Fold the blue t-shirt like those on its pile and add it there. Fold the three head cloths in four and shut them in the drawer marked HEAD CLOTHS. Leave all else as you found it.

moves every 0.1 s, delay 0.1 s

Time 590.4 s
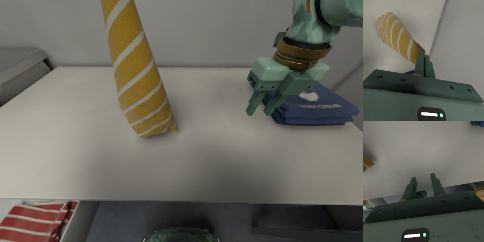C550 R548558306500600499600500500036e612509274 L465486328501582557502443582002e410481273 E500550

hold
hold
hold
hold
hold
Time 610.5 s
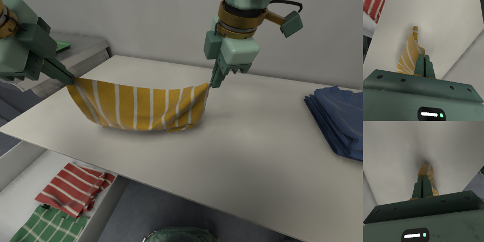C550 R522544320498597526513526404002e591489276 L432539315493590544493456590002e374509261 E500550

R522471487505504500500e523504487 L515479493501502499500
R523471487506503500500e521502485 L514478492500502499500
R523471486506503500500e520502485 L515476491500503499500
R523471486505504500500e518504487 L515475490501503499500
R522471486505504500500e516503486 L515475491501502499500
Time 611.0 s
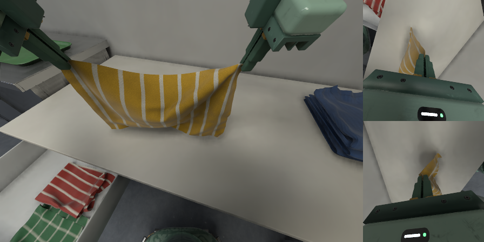C550 R534529313498593536507536407002e603491269 L440527311497589545497455589002e378500262 E500550

R522471486505504501500e516503485 L515475490500502499500
R522472486505504501500e514501484 L515475489500503500500
R519477489504503500500e511501488 L513478491e510490503
R513483492503502500500e507502493 L509484494501501499500
R506491496e503502498 L504493498500501499500
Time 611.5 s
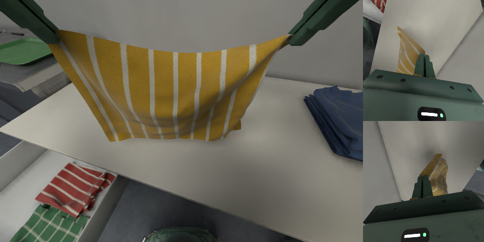C550 R545515306499590544500544410002e609492262 L447515306500589545500455589002e384493262 E500550

R502497499501501499500
L500499499
R500499499
R500499499
hold
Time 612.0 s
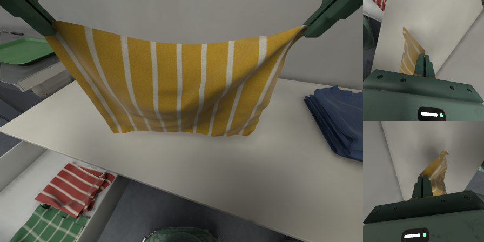C550 R546514306500589545500545411002e610492262 L448514306500589545500455589002e384493262 E500550

hold
hold
hold
hold
hold
